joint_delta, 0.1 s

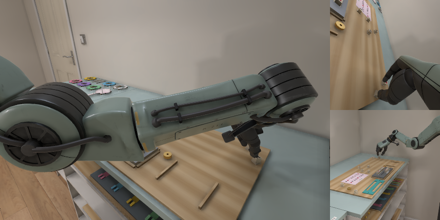R joints -14 45 57 41 -80 -96, 751 314 928, 36 16 -92, -23 97 8, 14, tips 19 33 149, 21 79 151, 8 52 90, -13 49 79. Torso joints 656. Base. Camera 558 -117 1220, -9 91 -40, 100 10 -1

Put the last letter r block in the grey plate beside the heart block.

R510545398526529419499t500500500i500500500m500500499r500500500 B500500500
